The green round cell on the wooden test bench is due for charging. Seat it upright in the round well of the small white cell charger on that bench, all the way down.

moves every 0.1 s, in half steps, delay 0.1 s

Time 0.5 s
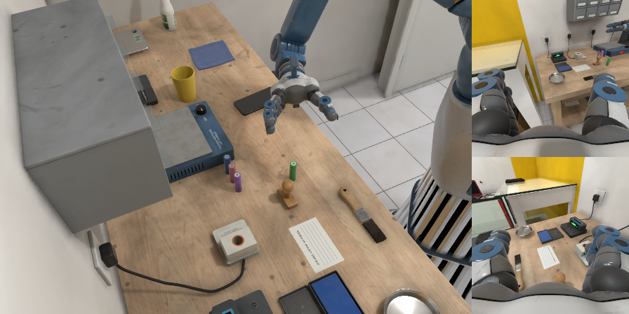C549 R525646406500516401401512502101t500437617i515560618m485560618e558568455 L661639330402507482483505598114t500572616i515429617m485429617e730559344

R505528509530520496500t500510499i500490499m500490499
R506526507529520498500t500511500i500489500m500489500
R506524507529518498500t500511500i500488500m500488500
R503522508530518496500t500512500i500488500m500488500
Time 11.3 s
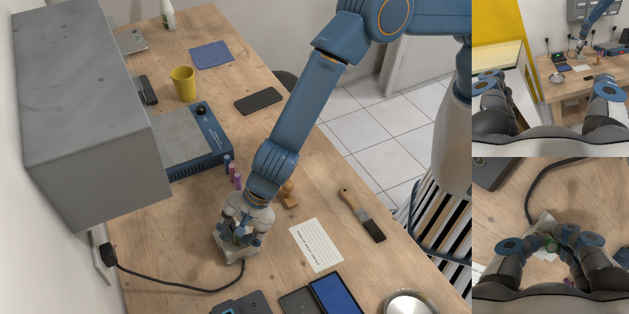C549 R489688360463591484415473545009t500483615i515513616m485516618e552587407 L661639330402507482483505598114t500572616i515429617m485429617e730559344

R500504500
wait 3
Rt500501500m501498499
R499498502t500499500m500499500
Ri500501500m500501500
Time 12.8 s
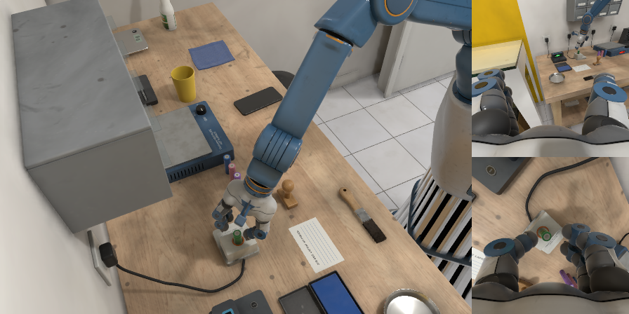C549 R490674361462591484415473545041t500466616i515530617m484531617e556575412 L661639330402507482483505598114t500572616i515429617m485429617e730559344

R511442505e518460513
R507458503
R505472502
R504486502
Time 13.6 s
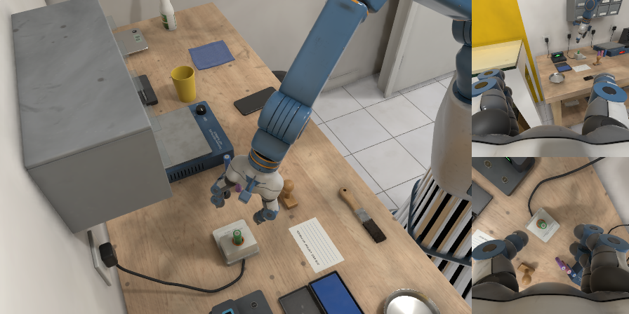C549 R492661362463591484415473545059t500458616i515540618m484540618e559568414 L661639330402507482483505598114t500572616i515429617m485429617e730559344

hold
hold
hold
hold
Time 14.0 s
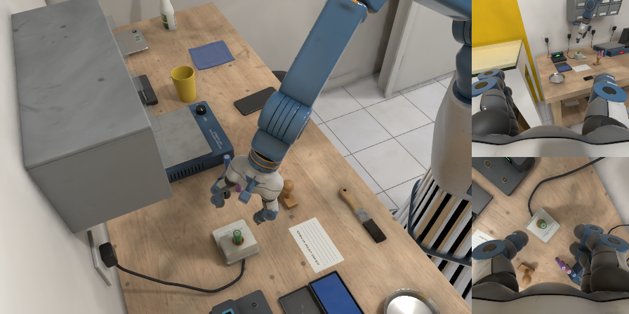C549 R492661362463591484415473545059t500458616i515540618m484540618e559568414 L661639330402507482483505598114t500572616i515429617m485429617e730559344

hold
hold
hold
hold
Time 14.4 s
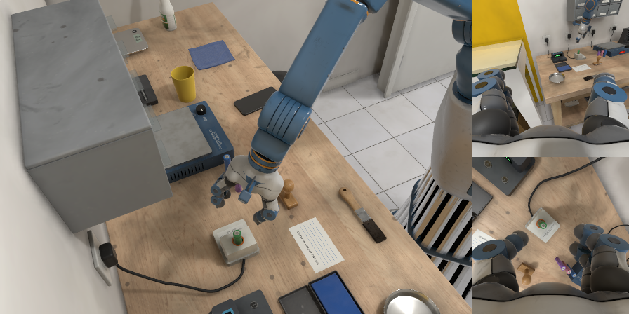C549 R492661362463591484415473545059t500458616i515540618m484540618e559568414 L661639330402507482483505598114t500572616i515429617m485429617e730559344

done
